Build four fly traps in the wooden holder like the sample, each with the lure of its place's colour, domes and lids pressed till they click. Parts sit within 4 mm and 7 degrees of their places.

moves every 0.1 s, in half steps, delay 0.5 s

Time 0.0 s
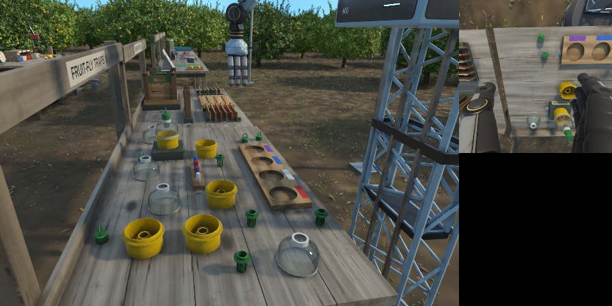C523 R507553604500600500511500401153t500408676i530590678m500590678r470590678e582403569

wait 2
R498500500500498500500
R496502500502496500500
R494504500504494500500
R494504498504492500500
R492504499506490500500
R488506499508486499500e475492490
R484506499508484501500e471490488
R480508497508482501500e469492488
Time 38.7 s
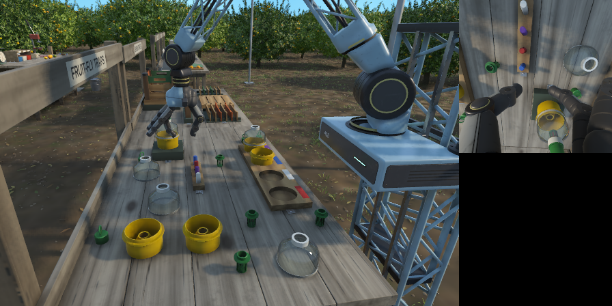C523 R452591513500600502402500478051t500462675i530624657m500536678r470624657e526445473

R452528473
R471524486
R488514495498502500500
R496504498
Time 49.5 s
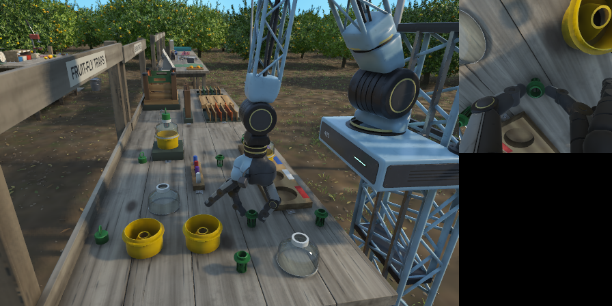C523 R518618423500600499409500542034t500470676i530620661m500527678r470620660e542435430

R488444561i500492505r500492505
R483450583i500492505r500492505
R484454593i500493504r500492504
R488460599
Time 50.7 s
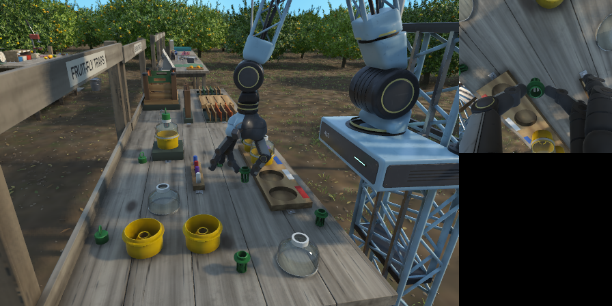C523 R514596457500600499409500542033t500471675i530598675m500527678r470596676e564421455

R526474599
R532474598
R536478598
R540480596
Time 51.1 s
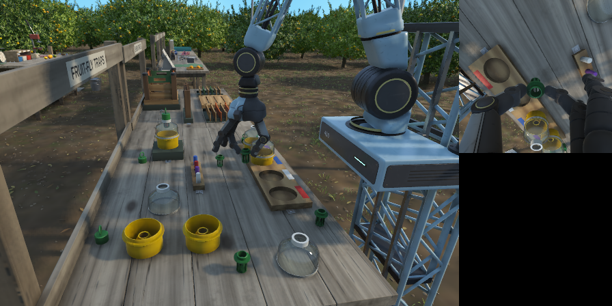C523 R516589478500600499409500542033t500471675i530598676m500527678r470595676e571419462

R544484593
R544488585
R541496572
R531506550
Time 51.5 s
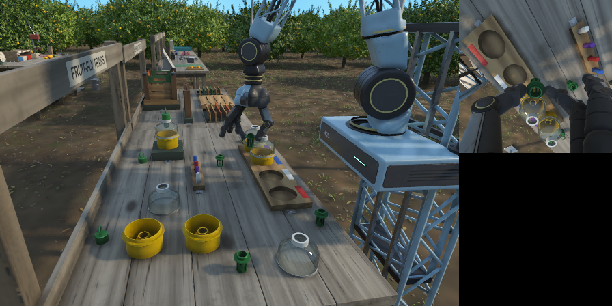C523 R522583499500600499409500542033t500471675i530598676m500527678r470595676e577418468

R520514533
R509512515
hold
R500500498502500500500
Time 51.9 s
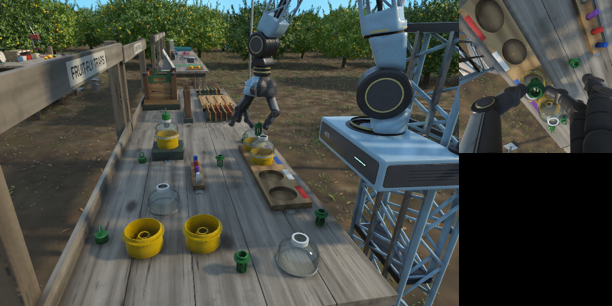C523 R531580518499600499409500542033t500471675i530598676m500527678r470595676e580417473

hold
hold
R502506502502500502500
R502514502504500502500
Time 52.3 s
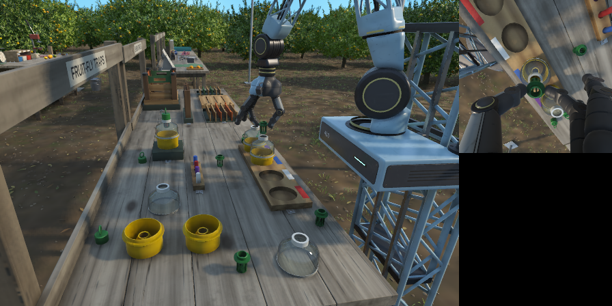C523 R534582524500600500409500542033t500471675i530598676m500527678r470595676e579418475

R502518500504500502500
R500518498
R502522498
R500528500
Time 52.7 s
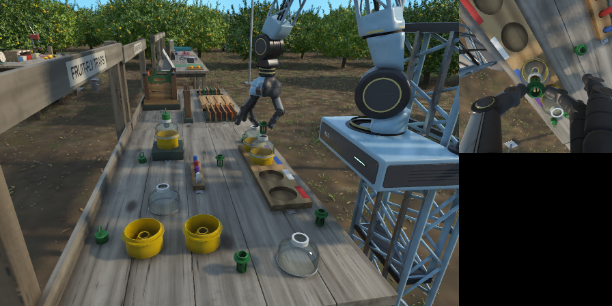C523 R534582524500600500409500542033t500471675i530598676m500527678r470595676e579418475

R500532500
R500530502t500504499m500493498
R502522500t500501500m500498500
R500516500t500499500m500501500
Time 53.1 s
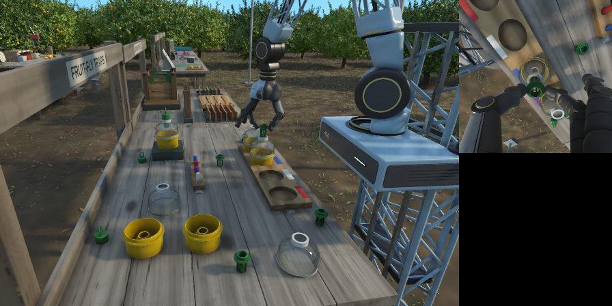C523 R535586524499600503409498542033t500471675i530598676m500527678r470595676e575419476

hold
R500502500t500499500m500501500
Rt500499500
Rt500497500m500503500
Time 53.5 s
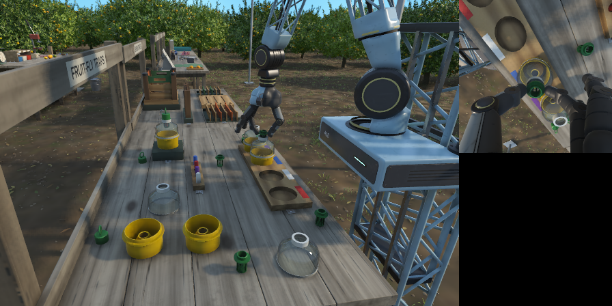C523 R535592524499600503409498542033t500471675i530598676m500527678r470595676e570422480

Rt500493500i500509495m500507500r500510495
Rt500493500i500516491r500519489
Ri500520487r500520488
Rt500497500i500517488r500518488
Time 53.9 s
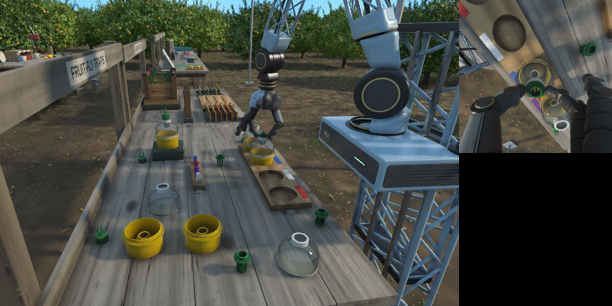C523 R535594524499600503409498542037t500469676i530598676m500529678r470595676e569422481

R500488498i500510491r500511492
R496468498i500509492r500508494
R479452491i500505496r500505496
R457446481498502500500i500503497
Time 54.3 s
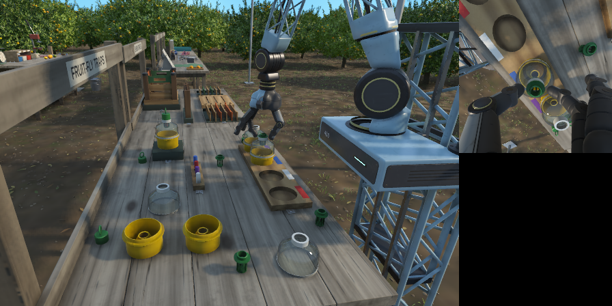C523 R535594524499600503409498542049t500464676i530609669m500535678r470607669e569422481

R430464474498504498500i500505496r500501499
R412496474498504498500
R401528480498504498500
R403548490498504500500r500502498
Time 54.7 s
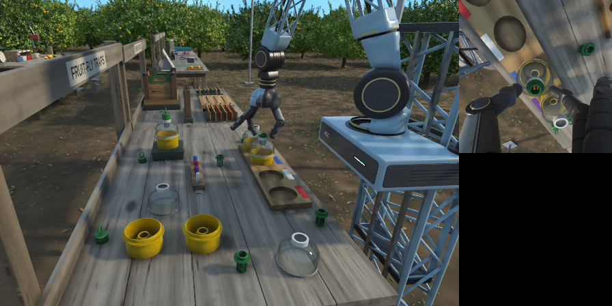C523 R534590524498600503409497542051t500462676i530619662m500536678r470623659e573420477

R410560500498504500500
R414566507500504500500
R423568515500504500500
R437566516
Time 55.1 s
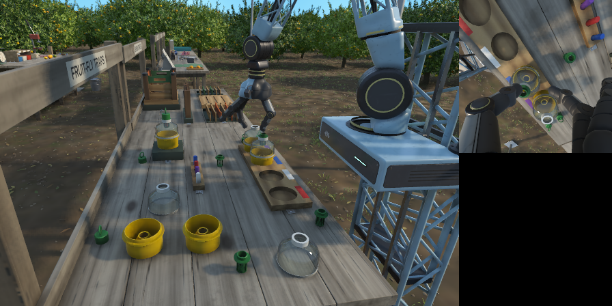C523 R519585519499600502410499544051t500462676i530624658m500536678r470623658e566422474

R457558515500502502500e439546524
R473546512e459534519
R486528505e479520513
R496510502e495506508
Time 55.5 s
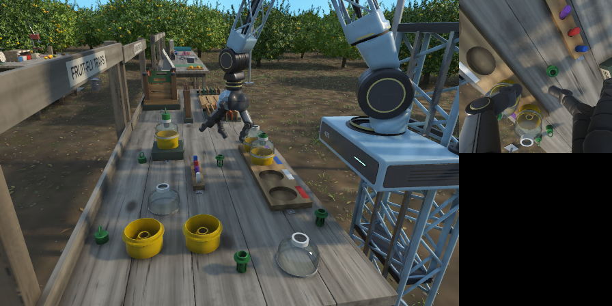C523 R500597519501600501412501547051t500462676i530624657m500536678r470623659e546432479

R502502500500500502500e500500502
R502500500e502500500
hold
R502510500498500502500
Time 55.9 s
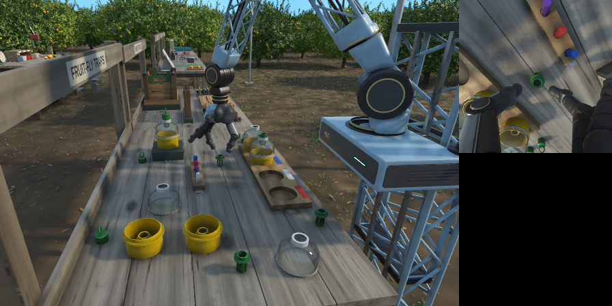C523 R492608521501600501412501548051t500462676i530624657m500536678r470623659e536440483

R502530500
R502542502498500502500t500503500m500496500r500502498
R500538502t500507500m500493500
R502524500t500510500m500490500
